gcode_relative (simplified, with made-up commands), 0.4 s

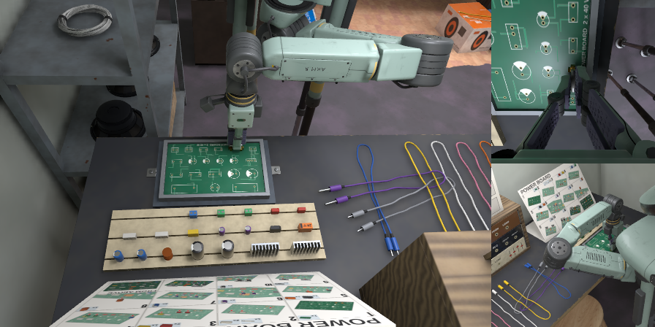R 518 -64 48, 0 -1 -100, -97 -25 0, 5. Base. Camera 1051 11 694, -59 -5 -81, -18 98 6

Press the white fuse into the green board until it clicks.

G91 G1 X0.1 Y0.7 Z-3.3 A0.0 B0.0 C0.0 S0.0
